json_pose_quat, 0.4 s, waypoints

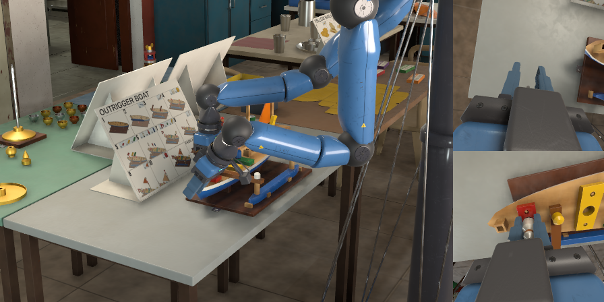R 507 187 97, 0 0 -100, 0 -100 0, 21. L 410 420 143, 58 0 -82, 0 -100 0, 31. Base. Camera -561 1890 901, 48 -81 -35, -86 -51 0
{"right": {"position": [0.507, 0.187, 0.097], "rotation": [0.001, 1.000, -0.002, 0.001], "gripper": 0.021}, "left": {"position": [0.410, 0.420, 0.143], "rotation": [0.002, -0.953, 0.001, -0.303], "gripper": 0.031}, "base": [0.000, 0.000, 0.000]}

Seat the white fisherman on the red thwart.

{"right": {"position": [0.507, 0.187, 0.095], "rotation": [0.004, 1.000, -0.002, 0.003], "gripper": 0.036}}
